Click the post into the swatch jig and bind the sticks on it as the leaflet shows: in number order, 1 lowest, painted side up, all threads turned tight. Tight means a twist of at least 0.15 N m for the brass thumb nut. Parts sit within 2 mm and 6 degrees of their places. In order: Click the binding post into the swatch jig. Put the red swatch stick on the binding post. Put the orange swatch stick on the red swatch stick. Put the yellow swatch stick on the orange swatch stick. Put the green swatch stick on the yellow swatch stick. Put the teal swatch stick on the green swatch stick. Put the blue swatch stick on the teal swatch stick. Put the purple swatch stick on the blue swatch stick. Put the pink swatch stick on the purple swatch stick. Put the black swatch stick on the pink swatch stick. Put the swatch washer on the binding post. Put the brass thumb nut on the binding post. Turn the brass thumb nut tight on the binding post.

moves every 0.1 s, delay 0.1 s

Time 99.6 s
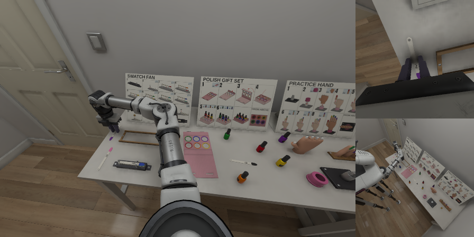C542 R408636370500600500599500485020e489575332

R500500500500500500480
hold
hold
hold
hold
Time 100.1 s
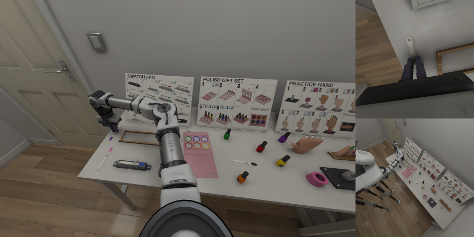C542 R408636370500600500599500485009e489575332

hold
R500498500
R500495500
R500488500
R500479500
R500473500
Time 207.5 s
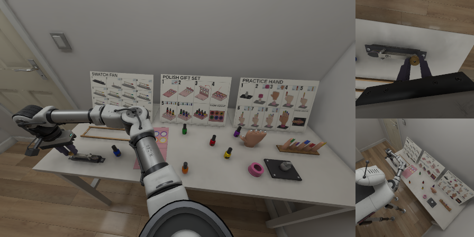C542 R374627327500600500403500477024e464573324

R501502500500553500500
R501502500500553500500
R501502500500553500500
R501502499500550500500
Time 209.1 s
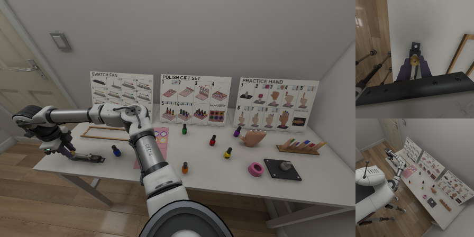C542 R374627327500600500477500597024e464571324

R500502499500529500500
hold
R500502500499503500500
hold
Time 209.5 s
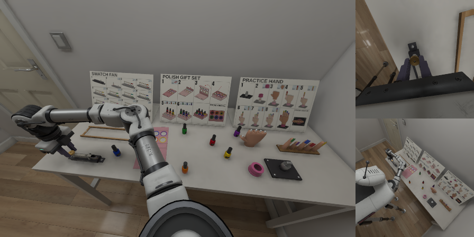C542 R374626327500600500514500599024e464571324

hold
R500501499
R500500499500501500510
R500500499500501500509
hold
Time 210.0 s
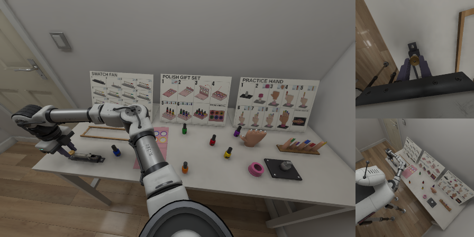C542 R374626327500600500515500599024e464571324

hold
hold
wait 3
R500500501
hold
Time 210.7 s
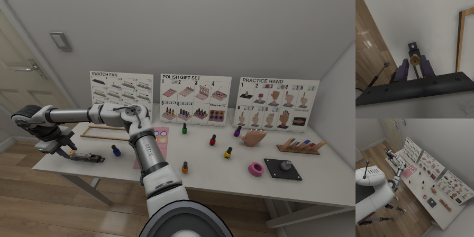C542 R374626327500600500515500599033e464571324

R500500501
hold
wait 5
R500500499500500500467
hold
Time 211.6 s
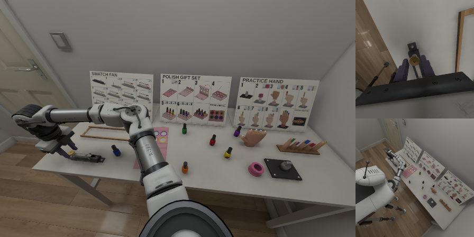C542 R374626327500600500515500599033e464571324

R500500500
hold
hold
hold
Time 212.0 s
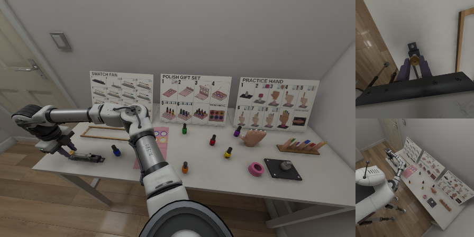C542 R374626327500600500515500599024e464571324

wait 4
R500499500
R500498500
hold
hold
hold
R500499500
R500500500500500500520
hold
hold
hold
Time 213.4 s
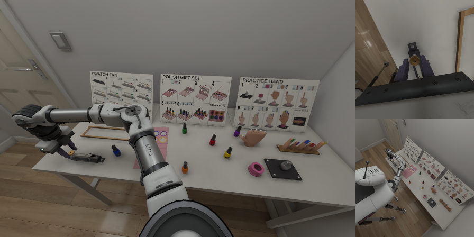C542 R374626327500600500515500599038e464571324

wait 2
R500499500
R501490500
R501479500500499500504
R501472499502496501500
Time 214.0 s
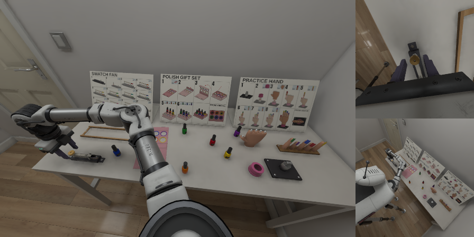C542 R374625327500600500515500599044e464570324

R502470499504493503513
R504472498505489505500
R505475497506485506508
R505477497507484506500
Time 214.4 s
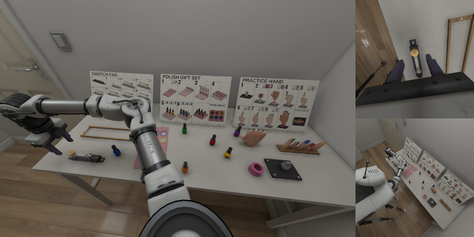C542 R375612326495600505505496600057e467564324

R505478497507484506508
R505478497507485506500
R504478497506485507504
R504482497505487506500
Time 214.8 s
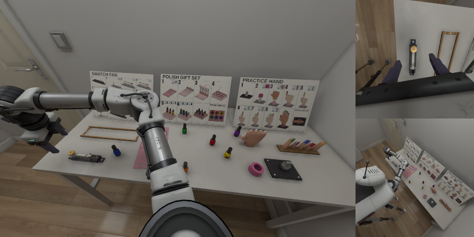C542 R377602325484598513482484597073e475558326

R503486498504490504500
R501493499
R500498500
R500500500500500500500
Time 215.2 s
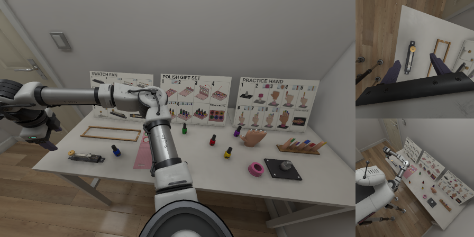C542 R378596324475596516469476592077e480556327

hold
hold
hold
hold
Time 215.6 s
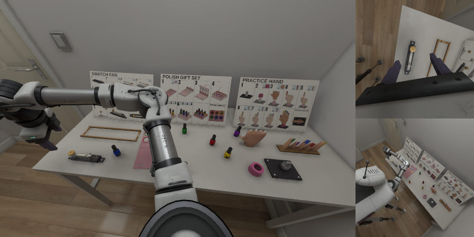C542 R378596324475596516469476592077e480556327

hold
hold
hold
hold
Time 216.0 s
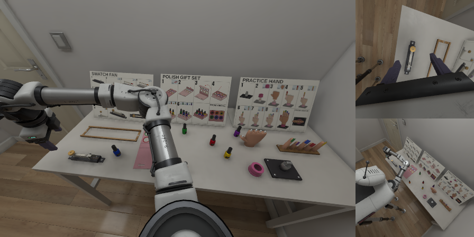C542 R378596324475596516469476592077e480556327

done
